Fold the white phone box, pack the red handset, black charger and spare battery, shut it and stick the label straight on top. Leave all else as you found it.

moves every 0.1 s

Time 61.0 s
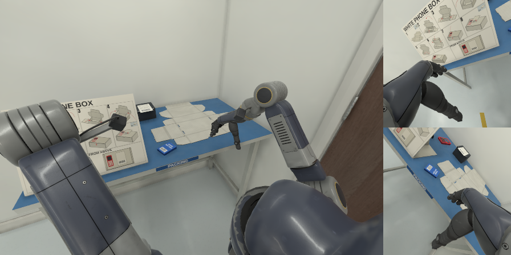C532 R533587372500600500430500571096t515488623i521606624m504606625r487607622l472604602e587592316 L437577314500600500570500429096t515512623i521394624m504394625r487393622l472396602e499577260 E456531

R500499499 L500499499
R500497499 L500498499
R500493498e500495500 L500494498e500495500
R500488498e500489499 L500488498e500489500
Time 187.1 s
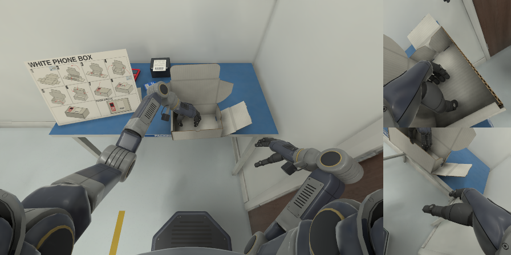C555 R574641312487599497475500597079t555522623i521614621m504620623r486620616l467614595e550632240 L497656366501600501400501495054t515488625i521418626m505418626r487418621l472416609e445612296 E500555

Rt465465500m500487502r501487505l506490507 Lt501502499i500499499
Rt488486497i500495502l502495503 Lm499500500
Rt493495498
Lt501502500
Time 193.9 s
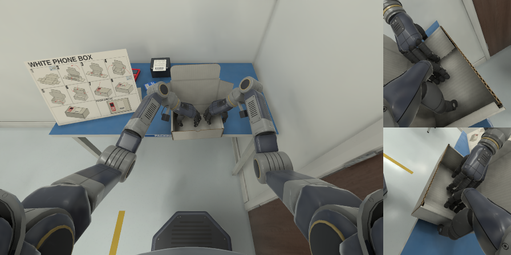C555 R531653367504600501400504507044t515520624i521576625m504581625r487578622l472574609e563614294 L497656366500600501400500494054t514487624i521419625m504418625r487418621l472416609e446612296 E500555

R504501499500502502500t500504500i500501500
R504500500500502504500t500504500i500501500l500495500 Li499499500
R504499500499503506500l501500500 Li499498500
R505498500499503507500t500504500
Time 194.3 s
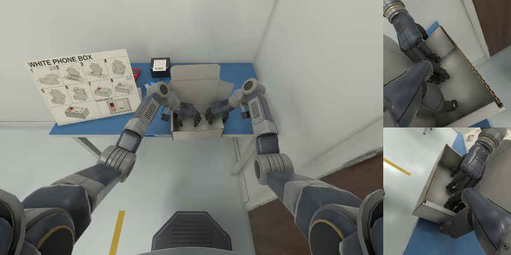C555 R532653367499600500401499510040t515524624i521576626m504581625r487578622l472573609e563614293 L497656366501600501400501495054t515488624i521419625m504418625r487418621l472416609e445612296 E500555

R505498500500503508500 Lm501502500
R505498500500503508500t500503500l499500500
R505499501500501507500t500503500l499500500
R504499501500499507500t500503500 Lt501501500
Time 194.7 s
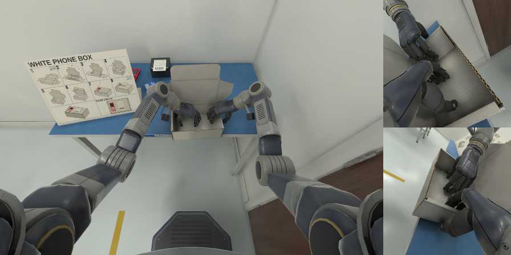C555 R534652367488599500402488513036t515527624i521576626m504581625r487578622l473576609e564615293 L497656366500600501400501494054t515488624i521419625m504418625r487418621l472416609e445612296 E500555

R503498500500497506500t500503500l500499500
R503498500501494504500t500506500l500499500
R502499501502493503500t500502499i500497500m500499500 Li500498500m500501500
R502499500501492503500t501511496i500492498m500495499r500498500
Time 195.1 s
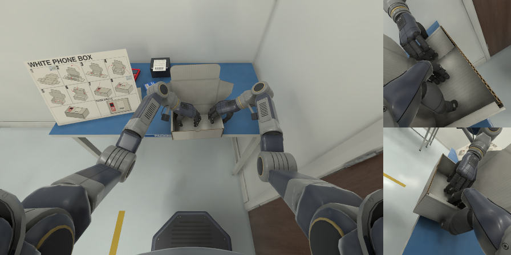C555 R534652367482598499402482505032t515532624i521576626m504581625r487579622l473577609e565613295 L497656366501600501400501495054t515488624i521419625m504419625r487418621l472416609e445612296 E500555

R502499500501491502500t502523490i500484496m500491498r500496499
R501499500501491502500t504534483i499477494m500488497r500494499l500498500
R499498499501494501500t503528487i499482496m500493499r500495499
R499498499t502520492i500485497m500497500
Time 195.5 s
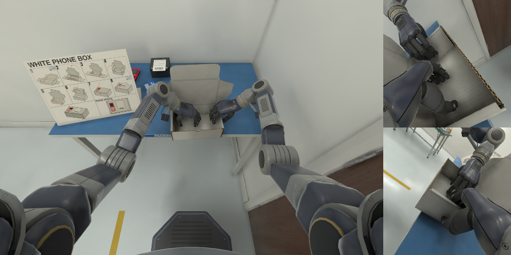C555 R535652367479598498402479494019t516539622i520572625m504573624r487574621l473575609e566609298 L497656365500600501400500495054t515488624i521419625m504419625r487418621l472416609e445612296 E500555

Rt502523489i500482495m500497499r500497500l500498500 Lt501500501
Rt503527487i500480495m500495499r500496500 Lm499500501
Rt503528485i500479494m500494498l500498500 Li500497501
Rt503530484i500477493m500493498r501496499l500498500
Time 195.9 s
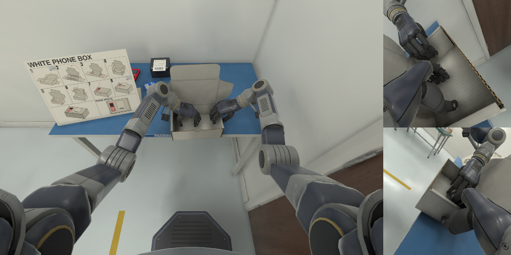C555 R535652367479598498402479493018t516539622i521571625m504573624r487572621l473573609e566609298 L497656365500600501400500495054t515488625i521419625m504419625r487418621l472416609e445612296 E500555

Rm500493498r501495499 Lt502501500
Rl500498500 Lm499499500
Rt503531484r500496499l500498500 Li501497500
hold
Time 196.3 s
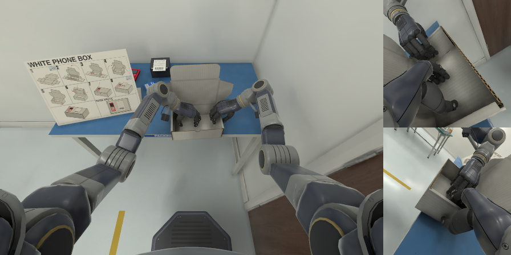C555 R535652367479598498402479493018t516538622i521570625m504571624r488571621l473571609e566609298 L497656365501600501400501495054t515488624i521419626m503419625r487418621l472416609e445612296 E500555

Li501497500m500499500
hold
Ri499479494l500498500 Li500497500
hold
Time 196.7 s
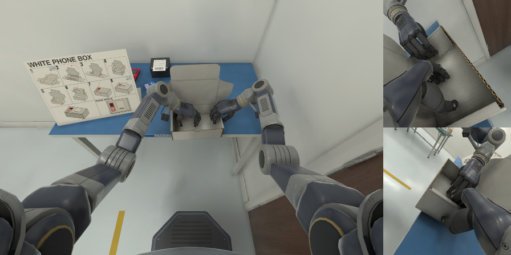C555 R535652367479598498402479493015t516539622i521569625m504570623r488570621l473570609e566609298 L497656366500600501400500494054t515488624i521419626m503419625r487418621l472416609e445612296 E500555

Lm501499500
hold
hold
hold
